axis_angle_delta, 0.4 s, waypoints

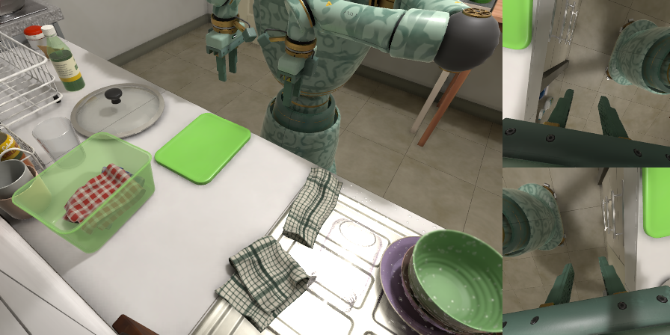R 389 -87 363, 0 0 -100, 100 7 0, 40. L 379 113 362, 1 -1 -100, -100 -6 -1, 40. Base. Camera 972 391 810, -55 -37 -75, -58 82 2

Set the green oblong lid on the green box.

right position: 0.0 0.0 0.0
left position: 0.0 0.0 0.0
base: 4.1 -0.2 0.0
